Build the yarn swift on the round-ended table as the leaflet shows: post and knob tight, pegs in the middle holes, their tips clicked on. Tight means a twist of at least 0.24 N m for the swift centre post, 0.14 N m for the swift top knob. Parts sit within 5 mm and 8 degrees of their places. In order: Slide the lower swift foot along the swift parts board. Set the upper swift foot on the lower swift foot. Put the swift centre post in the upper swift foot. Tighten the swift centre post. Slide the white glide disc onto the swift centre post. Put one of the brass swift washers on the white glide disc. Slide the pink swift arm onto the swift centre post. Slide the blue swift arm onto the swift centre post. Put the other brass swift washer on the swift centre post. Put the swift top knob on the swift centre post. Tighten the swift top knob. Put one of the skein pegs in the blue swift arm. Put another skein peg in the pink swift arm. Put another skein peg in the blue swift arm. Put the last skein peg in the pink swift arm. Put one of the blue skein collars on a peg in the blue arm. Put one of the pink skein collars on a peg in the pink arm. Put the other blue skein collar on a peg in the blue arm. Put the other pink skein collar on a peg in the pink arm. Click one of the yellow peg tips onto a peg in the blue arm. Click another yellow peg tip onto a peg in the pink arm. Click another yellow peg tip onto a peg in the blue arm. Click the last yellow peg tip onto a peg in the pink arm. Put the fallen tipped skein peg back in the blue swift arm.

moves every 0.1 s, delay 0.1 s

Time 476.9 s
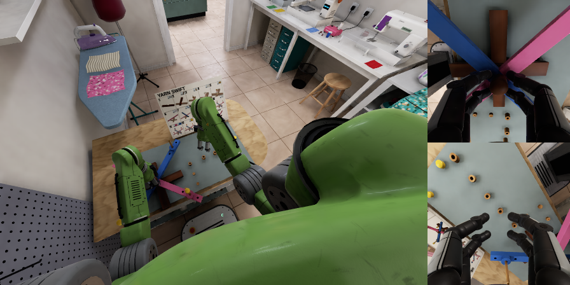C559 R489656345500600499483499401031t518477647i518524647m482523646r482477647e526609282 L421673299500600500457500590024t519520646i518480646m482480646r482520646e445619226

R521508552502483500500
R521508552502482500500
R521508551502482500500e497498539 Le500499501
R520510551502483500500
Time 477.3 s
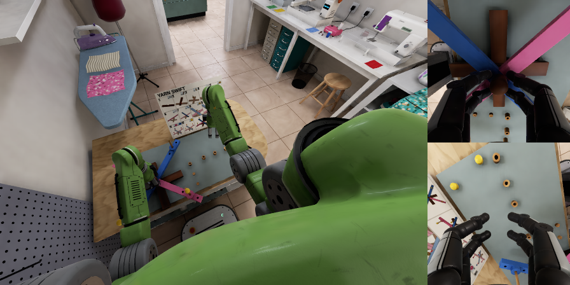C559 R498659367500600499508499400031t518477647i518524647m482523646r482477647e524607298 L421673299500600500457500590024t519520646i518480646m482480646r482520646e445619226

R520513551502483500500
R519519548502482500500
R517528542502482500500
R513536532502483500500
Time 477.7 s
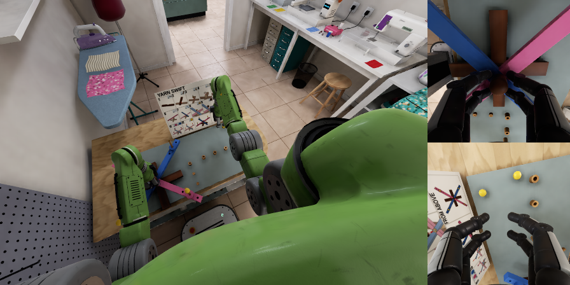C559 R506666387500600499533499406031t518477647i518524647m482523646r482477647e524603315 L421673298500600500457500590024t519520646i518480646m482480646r482520646e445618225

R508538521502485501500
R503532510502489501500
R500522504502492500500
R499512501
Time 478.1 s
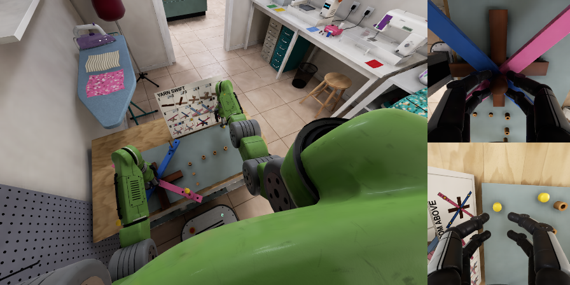C559 R510680395500600499551499414031t518477647i518524647m482523646r482477647e525604321 L421673298500600500457500590024t519520646i518480646m482480646r482520646e445618225

R499505499
R500502499
hold
hold
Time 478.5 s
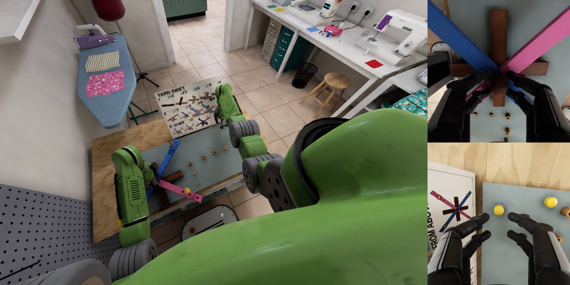C559 R510683396500600500552500415031t518477647i518524647m482523646r482477647e525605321 L421673298500600500457500590024t519520646i518480646m482480646r482520646e445618225

hold
hold
hold
R499498498
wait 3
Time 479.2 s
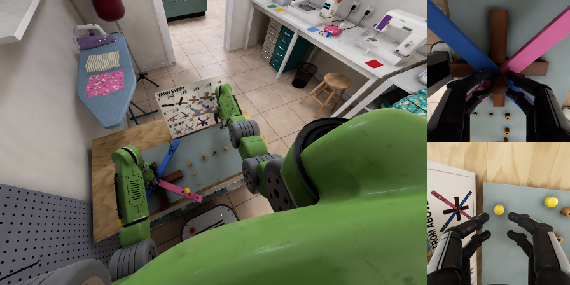C559 R509683395500600500552500415031t518477647i518524647m482523646r482477647e525605321 L421673298500600500457500590024t519520646i518480646m482480646r482520646e445618225

R500511498
R501521498
R501523498
R500517499
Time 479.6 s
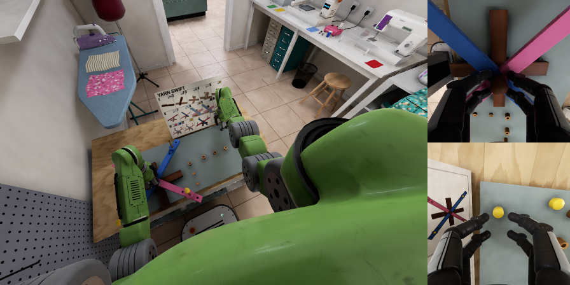C559 R509690395500600500552500415031t518477647i518524647m482523646r482477647e524606322 L421673298500600500457500590024t519520646i518480646m482480646r482520646e445618225

R500511499
R500505499
R500501499
hold
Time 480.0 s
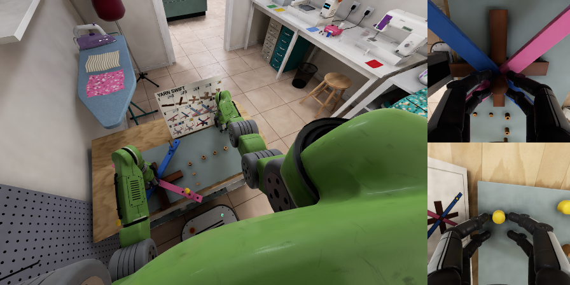C559 R509693395500600500552500415031t518477647i518524647m482523646r482477647e524607323 L421673298500600500457500590024t519520646i518480646m482480646r482520646e445618225

hold
Rt500505500i500495500m500495500r500505500
hold
Rt500505500i500494500m500495500r500505500
Rt500505500i500494499m500495500r500505500
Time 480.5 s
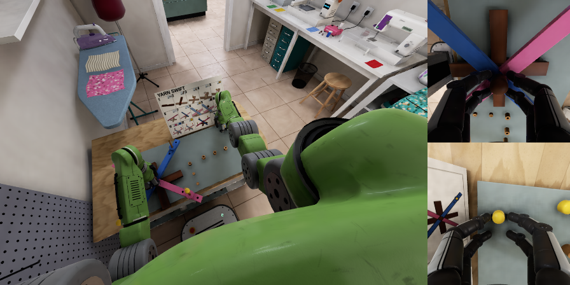C559 R509693395500600500552500415025t518481647i518522647m482519646r482481647e524607323 L421673298500600500457500590024t519520646i518480646m482480646r482520646e445618226

Rt500505500i500494499m500495500r500505500
Rt500505500i500494499m500495500r500505500
Rt500500499i500499500m500495500r500506500
Rm500495500r500506500
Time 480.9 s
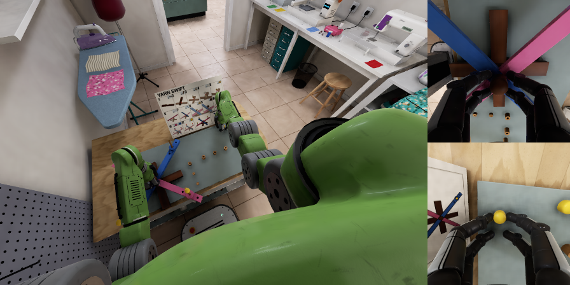C559 R509693395500600500552500415019t518485647i518520647m482514647r482486647e524607323 L421673298500600500457500590024t519520646i518480646m482480646r482520646e445618226

Rm500495500r500506500
Rm500495500r500506500
Rt500499501m500495500r500506500
Ri500498499m500499499r500502499
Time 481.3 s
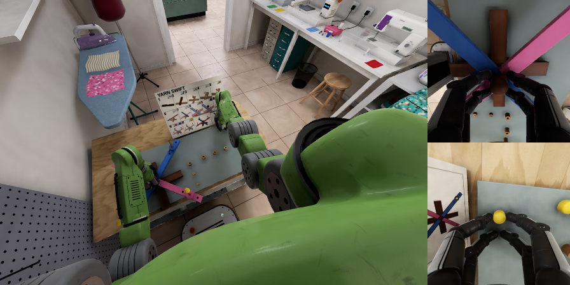C559 R509693395500600500552500415020t518484646i518520647m482508647r482493647e524607323 L421673298500600500457500590024t519520646i518480646m482480646r482520646e445618226

Rt500510496i500484494m500486493r500514492
Rt500522490i500469486m500472483r500528482
Rt500528485i500463479m500465476r500535475
hold
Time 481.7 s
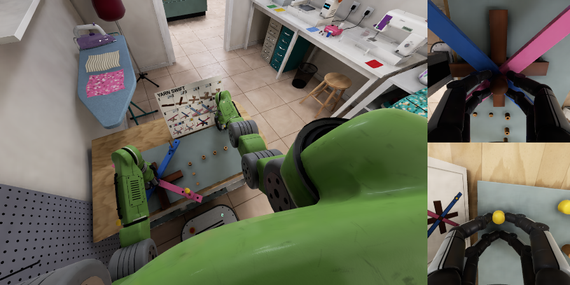C559 R509693395500600500552500415015t518485646i518516646m482505645r482495645e524607323 L421673298500600500457500590024t519520646i518480646m482480646r482520646e445618225

Rt500526486r500534476
Ri500464480
R500497499 L500500499t500498500i500502500m500502500r500498500
R500485499 L500502499t500497499i500505499m500504499r500496499
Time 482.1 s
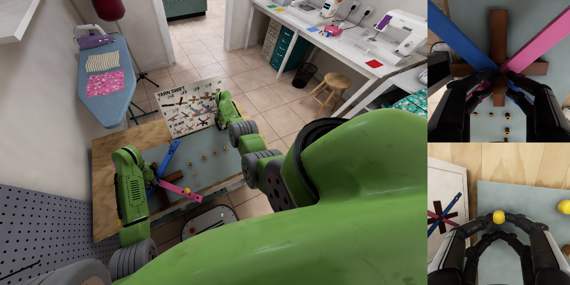C559 R509693395500600500552500415015t518485646i518516646m482505645r482496645e524607323 L421673298500600500457500590024t519520646i518480647m482480646r482520646e445618225

R500471499500501500500 L500503499t500499500i500501500m500501500r500499500
R499457498500504500500 L500503499t500497500i500505499m500504499r500495499
R495449496500507500500e499486493 L500504498t500493498i500510497m500510497r500490497
R483451489500509500500 L500506498
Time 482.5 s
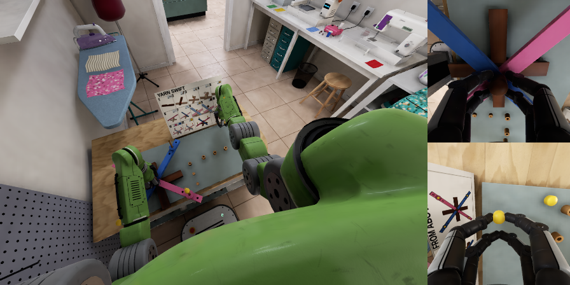C559 R509678395500600501548501412015t518485646i518516646m482505645r482496645e524605319 L421674299500600500457500590015t519516646i518485645m482485645r482514645e445618225

R469459482499510500500 L500506498t500497499i500504499m500504499r500497499
R459472475498510500500 L500506498500500500500t500506502i500493502m500493503r500508503
R452479473499510500500 Lt500507503i500492503m500491503r500509503
R450485471499510500500 Lt500508503i500491503m500490503r500510503
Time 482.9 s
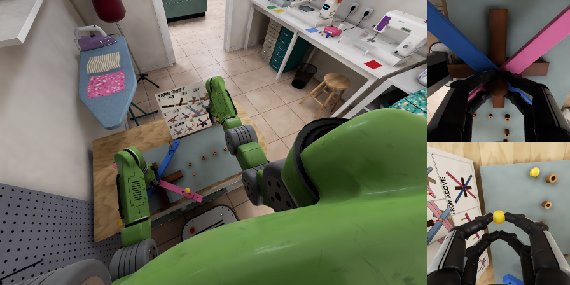C559 R493666386500600501535501406015t518485646i518516646m482505645r482496645e519605313 L421675299499600501457499590013t519515645i518486645m482487645r482514645e445619226

R450485471499509500500 L500506498i500491503m500490503r500510503
R450485471499509500500 Lt500507503i500491503m500490503r500509503
R450485471499510500500 Lt499507503r500508503
R451485471499510500500 Li500492503m500492503
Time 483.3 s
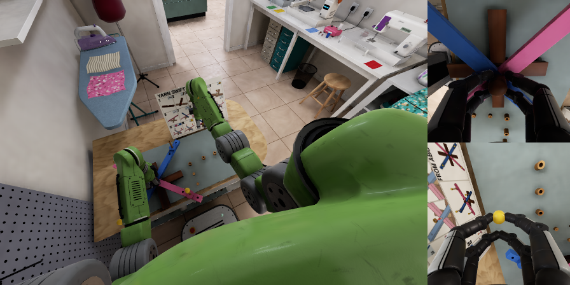C559 R473660374500600500521500402015t518485646i518516646m482505645r482496645e510605307 L421675299499600501457499590019t518518647i518483646m482482646r482518646e445619226

R451485471500510500500 Li500492503m500492503r500507502
R451486472500509500500
R451486472499509501500 Lt500505501
R451485472499509501500 Li500493502
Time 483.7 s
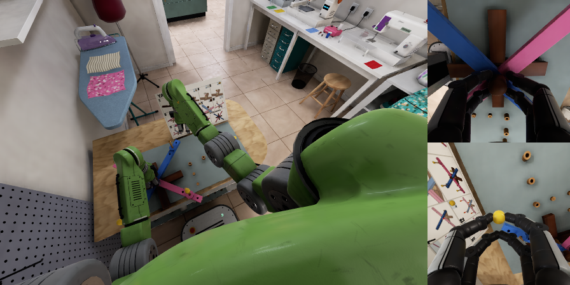C559 R452654362500600500508500400015t518485646i518516646m482505645r482496645e501603304 L421675299499600501457499590022t518519647i518481647m482481647r482521647e445619226

R451485472500510500500 Lr500504502
R453487472500509500500 Lt501503501m500494503r500503502
R457491474499508501500 Lm500494502r500503501
R469499481499506501500e483492496 Lt501502500m500495502r500503501e500504499
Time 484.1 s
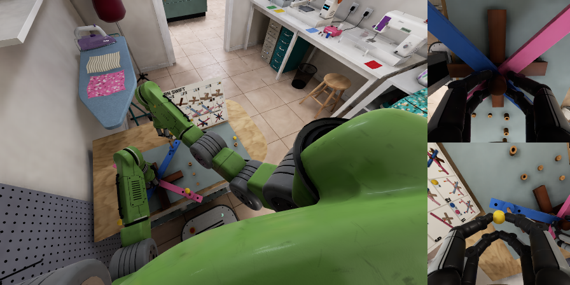C559 R433649351500600500494500400015t518485646i518516646m482505645r482496645e490599302 L421675300500600501457499590025t518521648i518481647m482480647r482520647e445619226

R481507489500504501500 Lt500501500
R492508495 Lr500502501
R496504497500501501500 Lt500499500i500495502
R499501499 Lm500496502
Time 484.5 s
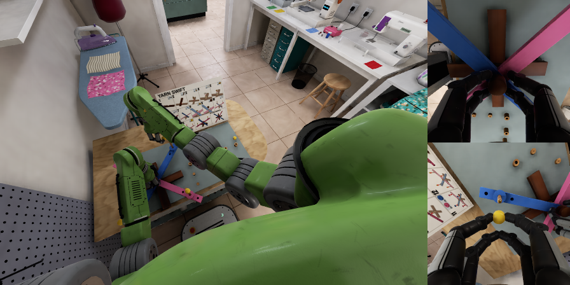C559 R427651348500600500490500400015t518485646i518516646m482505645r482496645e487598300 L421675300500600501457499590025t519521647i518481647m482480647r482520647e445619226

Lt500498500r500501501
Li500495501
Lt500498499m500497501r500501500
Lt500498499i500496501
Lr500501500
R501500500 Lr500500501
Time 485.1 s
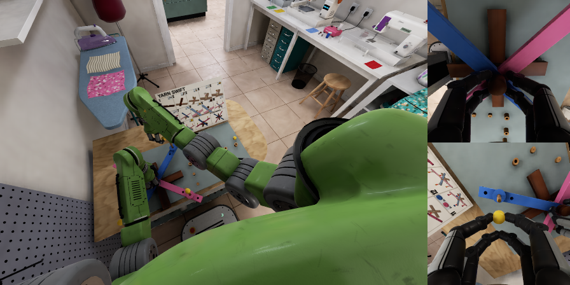C559 R427651348500600500490500400015t518485646i518516646m482505645r482496645e487598301 L421675299500600501457499590022t519518646i518481646m482480647r482520647e445619226

hold
Lm500498501r500499500
hold
Li500497501r500499500
Lr500498500
R505500500 Lm500499501
R512501500 Li500497502
R516502500500500499500 Li500498502r500497500
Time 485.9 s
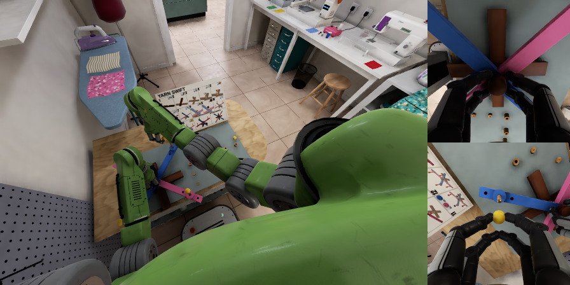C559 R429652348500600500490500400015t518485646i518516646m482505645r482496645e489600300 L421675299500600501457499590022t519518646i518480646m482480647r482520647e445619226

R515503500
R510504500 Lm500500502r500497500
R505505500 Lr500497500
R501504501
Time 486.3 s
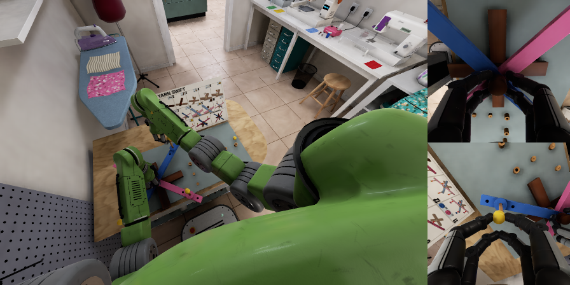C559 R433653348500600500490500400015t518485646i518516646m482505645r482496645e492602299 L421675299500600500457500590021t519518646i518481647m482481647r482518647e445619226

R500505500 Lm500499501
R499504499
R499503497 Lr500501500
R499502496 Lm500498501r500502500
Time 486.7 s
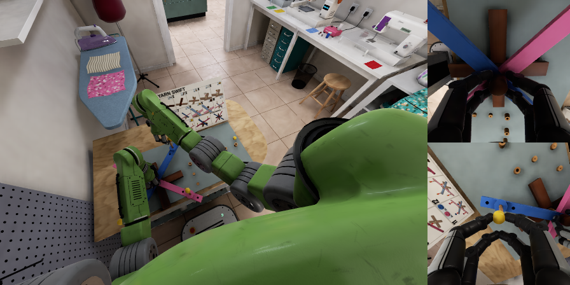C559 R433655348500600500490500400015t518485646i518516646m482505645r482496645e492602299 L421675299500600500457500590020t519518646i518482646m482482647r482516647e445619227

R499502496
R499502496
R499501496 Li500495502
R499501496
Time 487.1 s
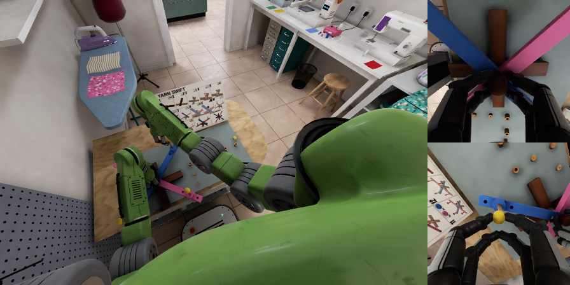C559 R433655347500600500490500400015t518485646i518516646m482505645r482496645e492603299 L421675299500600500457500590020t519518646i518482646m482482647r482518647e445619227

R499502495 Lm500497501
R499502496
hold
R500501500 Li500495503
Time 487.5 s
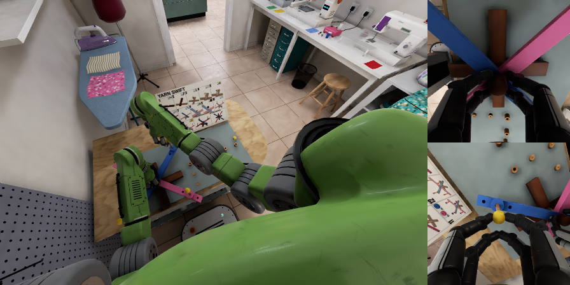C559 R432655345500600500490500400015t518485646i518516646m482505645r482496645e492603298 L421675299500600500457500590020t519518646i518482646m482482646r482518647e445619227

R501501502
R501501503
R502501503
R502501503 Li500494503
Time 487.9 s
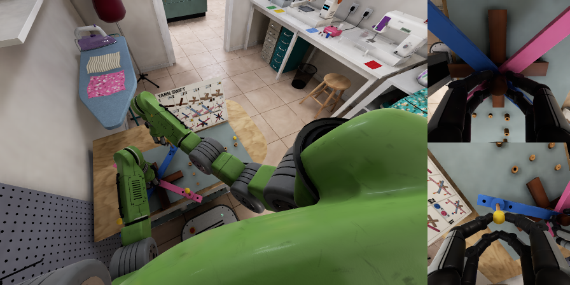C559 R433655346500600500490500400015t518485646i518516646m482505645r482496645e492602299 L421675299500600500457500590020t519518646i518482646m482482646r482518647e445619227

R501501501
hold
hold
R500503500 Lm500497502
